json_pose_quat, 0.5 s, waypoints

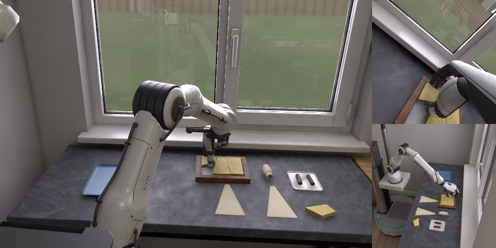R 763 -185 42, 11 1 -99, 99 12 11, 56, tips 22 27 177, 34 105 178, 9 104 178, -14 60 81, -31 59 74. Base. Camera -429 -220 696, 91 10 -39, 12 -99 1
{"arm": {"position": [0.763, -0.185, 0.042], "rotation": [0.038, 0.661, 0.748, 0.042], "gripper": 0.056, "thumb": [0.022, 0.027, 0.177], "index": [0.034, 0.105, 0.178], "middle": [0.009, 0.104, 0.178], "ring": [-0.014, 0.060, 0.081], "little": [-0.031, 0.059, 0.074]}, "base": [0.000, 0.000, 0.000]}

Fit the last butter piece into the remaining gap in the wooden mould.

{"arm": {"gripper": 0.062, "thumb": [0.022, 0.024, 0.177], "index": [0.034, 0.107, 0.178], "middle": [0.009, 0.108, 0.178], "ring": [-0.014, 0.055, 0.090], "little": [-0.031, 0.056, 0.079]}}
